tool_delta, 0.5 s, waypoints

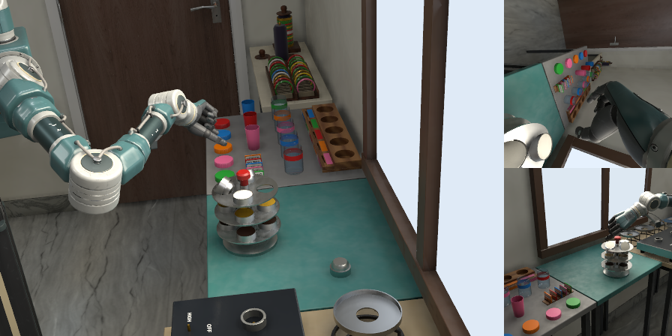R -148 694 1547, 68 70 22, -30 0 95, 37, tips 15 11 124, 15 82 125, 7 43 74, -10 40 66, -22 39 59. Base. Camera 1745, -4 46 89, 100 9 0

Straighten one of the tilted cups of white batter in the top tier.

R564440493547462531501t500500500i500501500m500500500r500500500l500500500 B500500500
